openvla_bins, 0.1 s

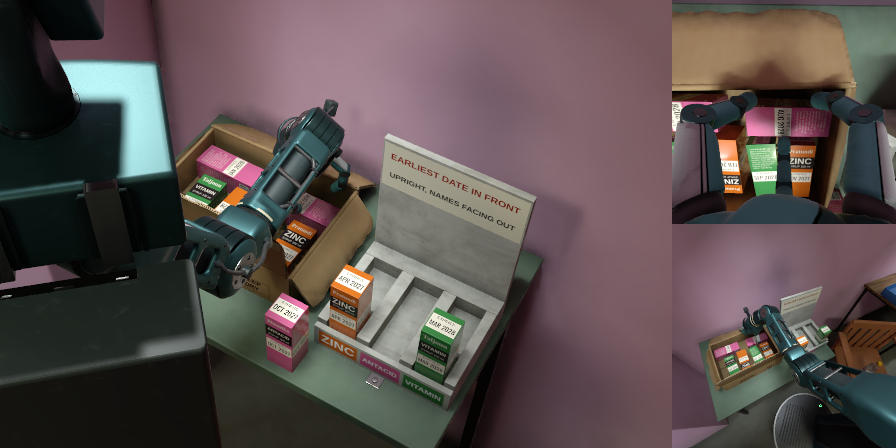R -46 -64 1558, 7 52 85, 49 72 -48, 72, tips 0 -44 152, 38 22 152, -38 22 152. Camera 2002, 3 -65 -76

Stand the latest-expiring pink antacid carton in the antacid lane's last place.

127 128 128 128 128 128 124 128 128 128 128 128 128 128 128 128
